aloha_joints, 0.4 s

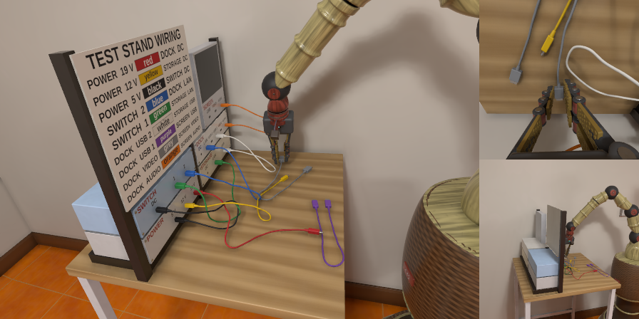R joints 29 20 22 98 -24 37 86, 516 -348 44, -2 -27 -96, 99 -11 1, 19. Torso joints 115. Base. Camera 515 573 549, 14 -87 -48, -99 -10 -10
[0.509, 0.341, 0.377, 1.705, -0.424, 0.640, 1.506, 0.14, 0.115, 0.000, 0.000, 0.000]

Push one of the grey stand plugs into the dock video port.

[0.512, 0.171, 0.320, 1.832, -0.324, 0.646, 0.993, 0.00, 0.115, 0.000, 0.000, 0.000]
